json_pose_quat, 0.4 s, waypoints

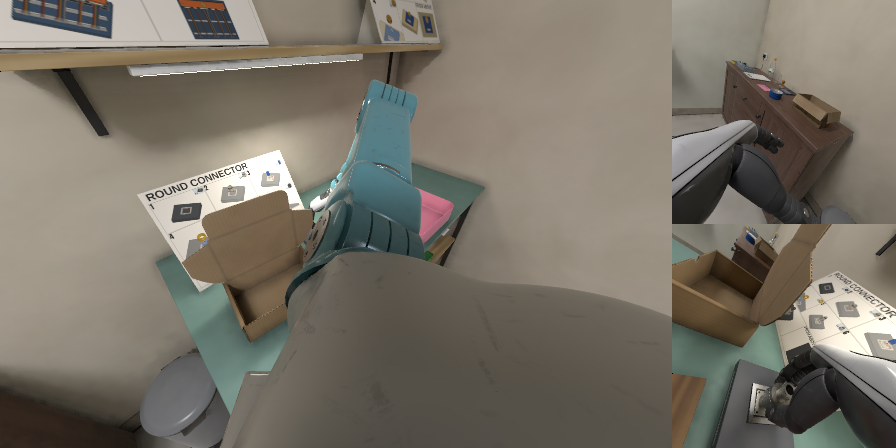R 182 -679 63, 3 2 -100, 98 21 3, 24, tips 16 28 124, 24 68 125, 7 67 124. L 415 195 145, 38 -77 -52, -86 -50 11, 96, tips 15 12 123, 21 -106 124, 4 -106 125. Base. Head -86 39. Camera 86 -84 563, 6 -77 -63, -100 -8 0
{"right": {"position": [0.182, -0.679, 0.063], "rotation": [0.006, 0.627, 0.779, 0.018], "gripper": 0.024, "thumb": [0.016, 0.028, 0.124], "index": [0.024, 0.068, 0.125], "middle": [0.007, 0.067, 0.124]}, "left": {"position": [0.415, 0.195, 0.145], "rotation": [0.285, 0.769, -0.412, 0.397], "gripper": 0.096, "thumb": [0.015, 0.012, 0.123], "index": [0.021, -0.106, 0.124], "middle": [0.004, -0.106, 0.125]}, "base": [0.000, 0.000, 0.000], "head": [-1.493, 0.687]}

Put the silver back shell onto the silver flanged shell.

{"right": {"position": [0.182, -0.679, 0.060], "rotation": [0.014, 0.843, 0.538, 0.016], "gripper": 0.009, "thumb": [0.018, 0.052, 0.115], "index": [0.022, 0.054, 0.121], "middle": [0.006, 0.057, 0.121]}, "left": {"position": [0.415, 0.194, 0.145], "rotation": [0.285, 0.769, -0.413, 0.397]}}
